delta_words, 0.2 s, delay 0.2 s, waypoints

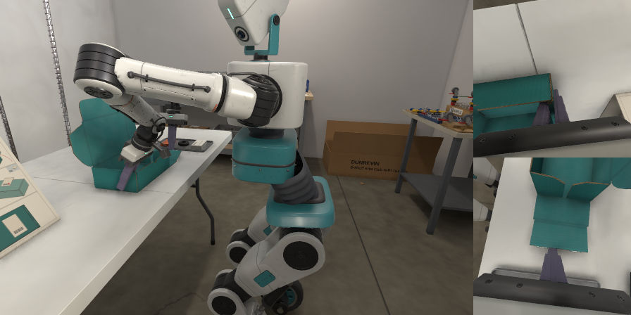R -305 389 1213, -6 96 -27, -98 0 21, 0. L -376 392 816, -49 87 9, -19 -1 -98, 9. Base. Camera 1157, 1 33 94, 100 -2 0

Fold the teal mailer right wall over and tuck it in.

R left 6 up 31 near 28 tipnear 19 ccw 1 tipleft 4 L right 1 away 5 tipaway 1 close 4 B500500500
